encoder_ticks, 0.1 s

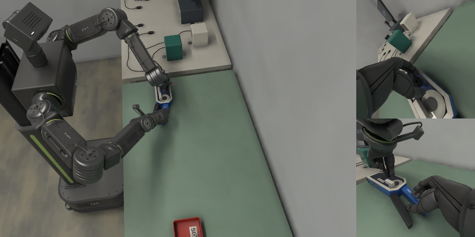R joints 101 57 -123 118 -127 14 -94, 484 -96 45, -11 63 -77, 97 23 6, 22, tips 13 22 105, 20 57 105, 6 56 106, -8 33 56, -18 33 50. L joints 118 -6 -137 82 108 -81 145, 529 52 52, 0 0 -100, -26 -97 0, 36, tips 13 -15 105, 20 -64 105, 5 -64 105, -9 -34 56, -18 -33 50. Torso joints 608. Base. Camera 538 -912 1080, 2 60 -80, 99 -12 -6
3199,2699,645,3396,604,2203,982,22,13,22,105,20,57,105,6,56,106,-8,33,56,-18,33,50,3387,1985,486,2980,3282,1123,3695,36,13,-15,105,20,-64,105,5,-64,105,-9,-34,56,-18,-33,50,608,0,0,2048

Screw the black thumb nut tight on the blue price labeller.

3195,2693,642,3391,606,2205,983,23,13,21,104,20,58,105,4,58,108,-8,33,55,-18,33,49,3386,1983,486,2976,3286,1120,3695,36,13,-15,105,20,-64,105,5,-64,105,-9,-34,55,-18,-33,50,608,0,0,2048
